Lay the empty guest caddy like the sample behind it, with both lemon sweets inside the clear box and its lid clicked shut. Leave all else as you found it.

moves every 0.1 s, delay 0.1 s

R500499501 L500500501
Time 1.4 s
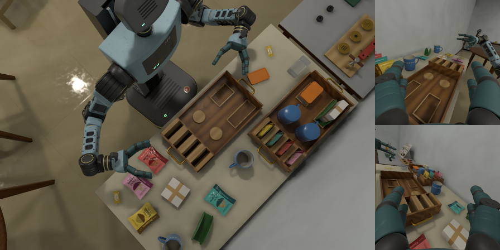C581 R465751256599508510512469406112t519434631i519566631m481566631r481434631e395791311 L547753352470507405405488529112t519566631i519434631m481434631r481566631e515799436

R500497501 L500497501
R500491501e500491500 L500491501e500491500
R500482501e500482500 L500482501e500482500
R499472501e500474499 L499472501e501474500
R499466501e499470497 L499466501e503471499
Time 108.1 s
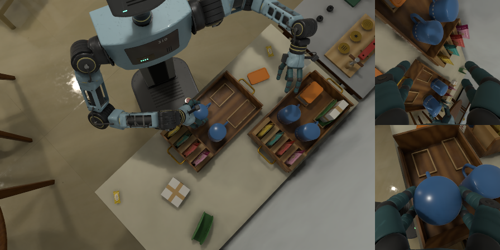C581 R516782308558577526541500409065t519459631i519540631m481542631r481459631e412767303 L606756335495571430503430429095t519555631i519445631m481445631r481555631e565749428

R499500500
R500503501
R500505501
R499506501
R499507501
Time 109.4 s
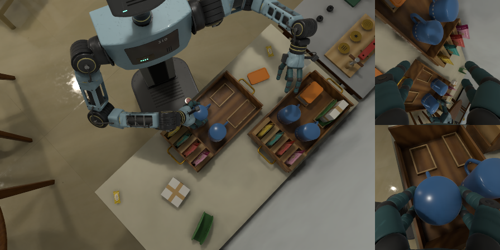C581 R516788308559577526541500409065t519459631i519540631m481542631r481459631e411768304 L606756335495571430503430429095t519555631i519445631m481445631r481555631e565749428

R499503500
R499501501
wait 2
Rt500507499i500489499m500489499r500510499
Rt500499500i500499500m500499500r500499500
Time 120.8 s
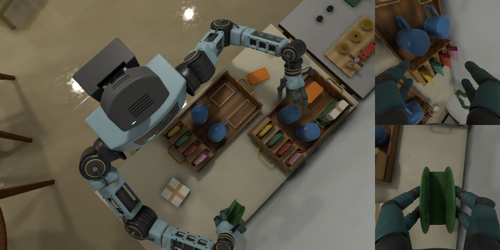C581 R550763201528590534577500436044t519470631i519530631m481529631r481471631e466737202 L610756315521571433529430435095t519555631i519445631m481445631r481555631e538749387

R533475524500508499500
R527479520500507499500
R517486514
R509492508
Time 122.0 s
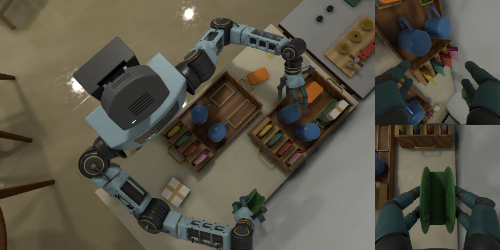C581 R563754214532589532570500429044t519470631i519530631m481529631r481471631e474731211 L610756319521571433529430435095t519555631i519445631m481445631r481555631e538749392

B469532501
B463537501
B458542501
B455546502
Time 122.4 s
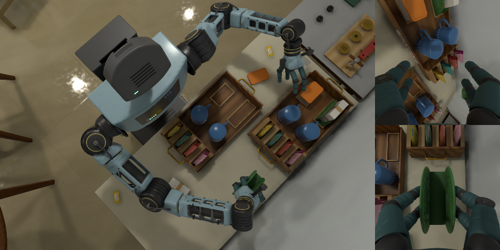C581 R564754236532589532570500429044t519470631i519530631m481529631r481471631e475731232 L610756341521571433529430435095t519555631i519445631m481445631r481555631e538749413

B452549502
B450551501
B449552501
B450551501
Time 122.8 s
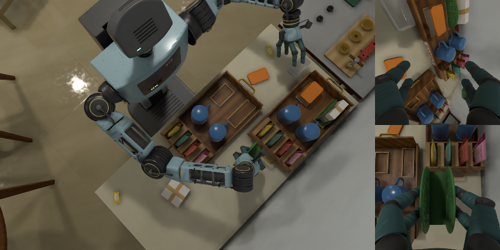C581 R565754266532589532571500429044t519470631i519530631m481529631r481471631e476731261 L611756371521571433529430435095t519555631i519445631m481445631r481555631e538749442

B452549502
B454547501
B458543501
B463538501
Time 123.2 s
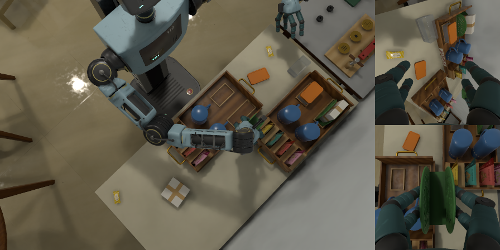C581 R566754297532589532571500429044t519470631i519530631m481529631r481471631e477731289 L612756402522571433529430435095t519555631i519445631m481445631r481555631e539749470

B468532501
B474526501
B481519501
B488512501
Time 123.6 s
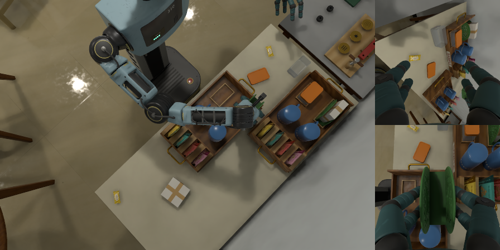C581 R566754311532589532571500430044t519470631i519530631m481529631r481471631e477731305 L612756416522571433530430435095t519555631i519445631m481445631r481555631e539749486

hold
hold
hold
hold
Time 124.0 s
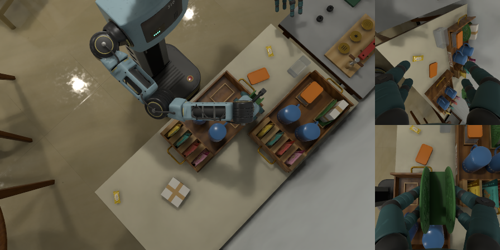C581 R566754311532589532571500430044t519470631i519530631m481529631r481471631e477731306 L612756416522571433530430435095t519555631i519445631m481445631r481555631e539749488

hold
hold
hold
hold
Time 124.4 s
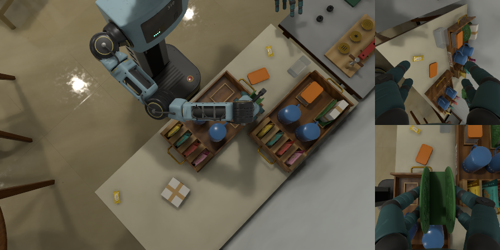C581 R566754312532589532571500430044t519470631i519530631m481529631r481471631e478731306 L612756417522571433530430435095t519555631i519445631m481445631r481555631e538749488

R498501499
R499510500
R499521501
R500535501
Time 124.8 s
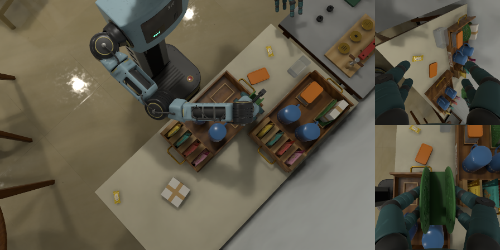C581 R566756312532589532571500430044t519470631i519530631m481529631r481471631e477732307 L612756417522571433530430435095t519555631i519445631m481445631r481555631e539749488

R500546501
R500554500500501499500
R500558501
R500557501
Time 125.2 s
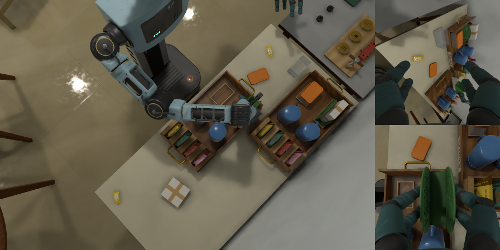C581 R567772312532589532571500429044t519470631i519530631m481529631r481471631e475739308 L612756417522571433530430435095t519555631i519445631m481445631r481555631e539749488

R499552501
R499545501
R498537500
R498525500
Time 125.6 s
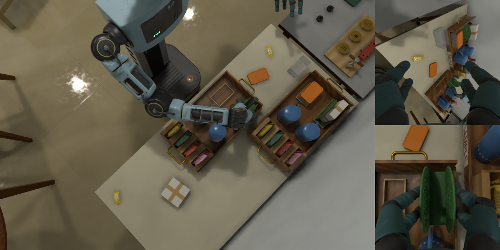C581 R567788312532589532571500429044t519470631i519530631m481529631r481471631e475744311 L612756417522571433530430435095t519555631i519445631m481445631r481555631e539749488

R498514500
hold
hold
hold
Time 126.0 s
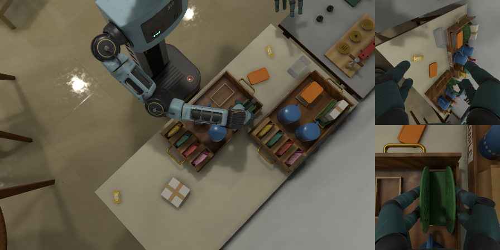C581 R567791312532589532570499429044t519470631i519530631m481529631r481471631e474745312 L612756417522571433530430435095t519555631i519445631m481445631r481555631e539749488

hold
R499500500
R499502500500501500500
R498504500
R498506500
R498507500
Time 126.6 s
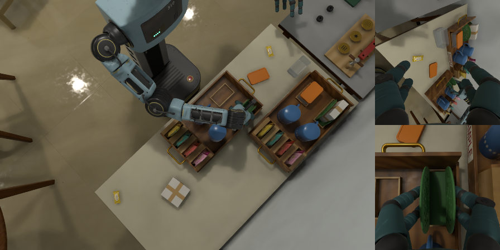C581 R567792312533589531570500428044t519470631i519530631m481529631r481471631e474746312 L612756417522571433530430435095t519555631i519445631m481445631r481555631e539749488

R498507500
R498507500
R499506500
R499506501
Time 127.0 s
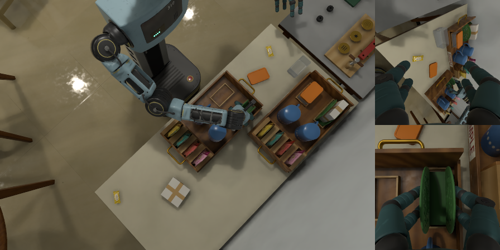C581 R567794312533589531570500428044t519470631i519530631m481529631r481471631e474746313 L612756417522571433530430435095t519555631i519445631m481445631r481555631e539749488

R499506501
R498505500
R498503500
hold
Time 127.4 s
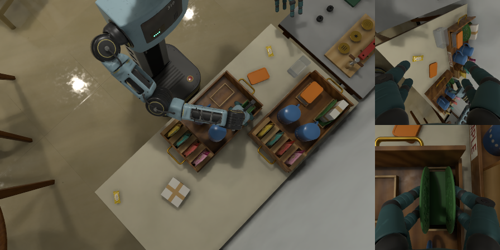C581 R567796312533589531570499428044t519470631i519530631m481529631r481471631e475746313 L612756417522571433530430435095t519555631i519445631m481445631r481555631e539749488

hold
R498501500501500501500t500506499i500490498m500491498r500507499
Rt500502500i500497500m500497500r500502500
Rt500499500i500501500m500501500r500499500
R498501500500500500500t500497500i500503500m500503500r500497500
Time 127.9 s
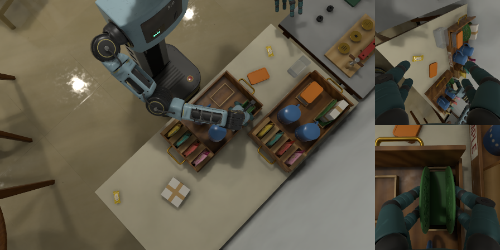C581 R567796312532589532570500429045t519469631i519531631m481530631r481470631e475746313 L612756417522571433530430435095t519555631i519445631m481445631r481555631e539749488

Rt500495500i500505500m500505500r500495500
Rt500490500i500510500m500510500r500490500
Rt500493500i500507500m500508500r500492500
hold
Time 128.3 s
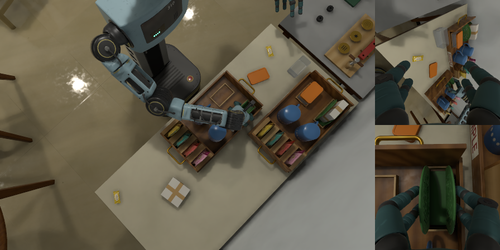C581 R567796312532589532570500429062t519461631i519539631m481539631r481461631e475746313 L612756417522571433530430435095t519555631i519445631m481445631r481555631e539749488

hold
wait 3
R499498500m500502500
R498488499
R496475497
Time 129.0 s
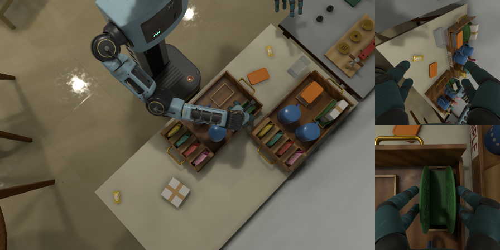C581 R567795312532589532570500428063t519460631i519540631m481540631r481460631e475746313 L612756417522571433530430435095t519555631i519445631m481445631r481555631e539749488

R493460495
R489450492499498499500e493487483
R481444483497494497500m500499500
R472444474495489494500
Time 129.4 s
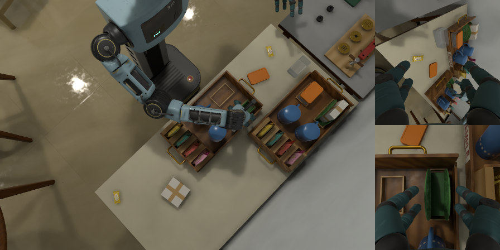C581 R564780308533589531572498430063t519460631i519540631m481540631r481460631e472744308 L612756417522571433530430435095t519555631i519445631m481445631r481555631e539749488

R463451465492485492500
R457459460490482490500
R454468458488480490500
R454475457487479490500
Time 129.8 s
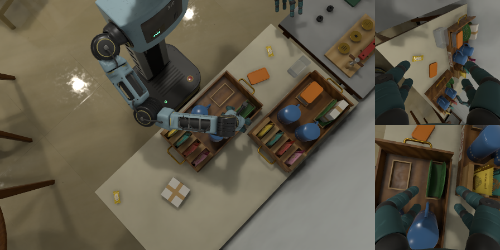C581 R552768296537589528582483446063t519460631i519540631m481540631r481460631e462742300 L612756417522571433530430435095t519555631i519445631m481445631r481555631e538749488

R454482457485479491500
R455487457485479492500
R455491457484479493500
R455493458484479493500
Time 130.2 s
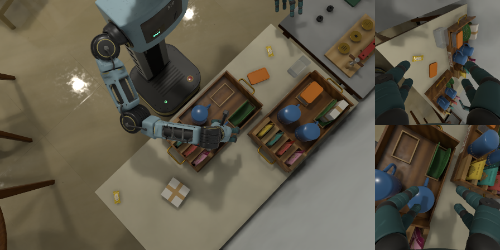C581 R540764284539589523589469466063t519460631i519540631m481540631r481460631e450741294 L612756417522571433530430435095t519555631i519445631m481445631r481555631e538749488

R455495458483480494500
R456497459483480495500
R457499460482481496500
R458499460482481497500
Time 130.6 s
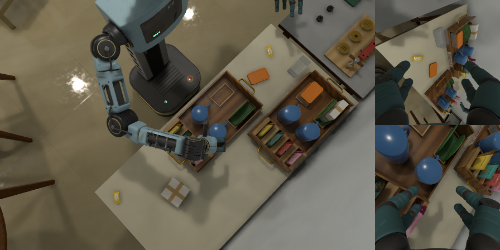C581 R526763269542590515591459495063t519460631i519540631m481540631r481460631e438740290 L612756417522571433530430435095t519555631i519445631m481445631r481555631e539749488

R459500461481481498500
R459502462481481499500
R459503462481481500500
R460504463481481501500
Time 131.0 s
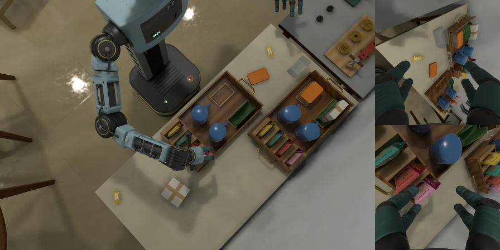C581 R515763258541591506589458518063t519460631i519540631m481540631r481460631e428738289 L612756417522571433530430435095t519555631i519445631m481445631r481555631e539749488

R461506463481481502500
R461507464481481502500
R462509464481481503500
R462511465482481504500
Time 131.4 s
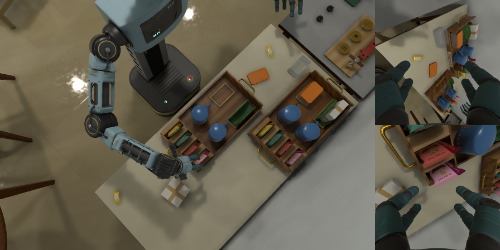C581 R504765247540592496583466544063t519460631i519540631m481540631r481460631e420736289 L612756417522571433530430435095t519555631i519445631m481445631r481555631e539749488

R463514465482481505500
R463517466482481506500
R464520466482481507500
R464523467482481508500
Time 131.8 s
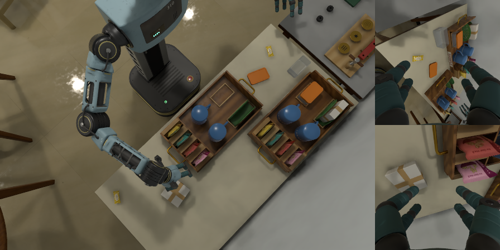C581 R492771234537592485572482568063t519460631i519540631m481540631r481460631e414735290 L611756417522571433530430435095t519555631i519445631m481445631r481555631e539749488

R466527469483482508500
R469530472484484508500
R478533481489489506500
R487533488493494504500e496504503
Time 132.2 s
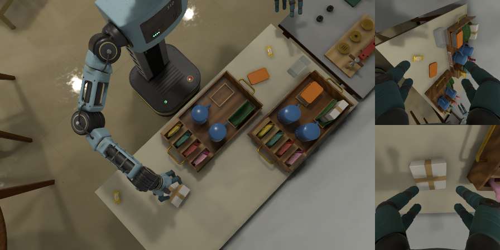C581 R484779226533592478561497579063t519460631i519540631m481540631r481460631e410735291 L611756417522571433530430435095t519555631i519445631m481445631r481555631e539749488

R494525495
hold
hold
hold
